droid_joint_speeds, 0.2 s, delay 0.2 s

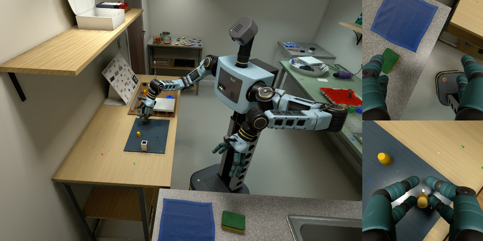R joints 18 38 -16 108 -144 79 -76, 553 -270 79, 53 9 -84, 18 -98 0, 8, tips 19 -12 130, 19 12 129, -19 17 131, -19 -18 130. L joints 59 109 -51 131 -86 67 -68, 402 390 239, 42 -4 -91, -9 -100 0, 112, tips 19 66 131, 19 -66 131, -19 -66 131, -19 66 131. Torso joints 790. Base. Camera 849 812 886, -38 -70 -60, -89 45 4

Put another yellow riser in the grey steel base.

[0.14, -0.09, -0.10, -0.26, -0.05, -0.11, -0.07, 0.93, 0.000, 0.000, 0.000, 0.000, 0.000, 0.000, 0.000, 0.000, 0.000, 0.000, 0.000, 0.000, 0.00, 0.00, 0.00, 0.00, 0.00, 0.00, 0.00, 0.00, 0.000, 0.000, 0.000, 0.000, 0.000, 0.000, 0.000, 0.000, 0.000, 0.000, 0.000, 0.000, 0.000, 0.000, 0.000, 0.00]
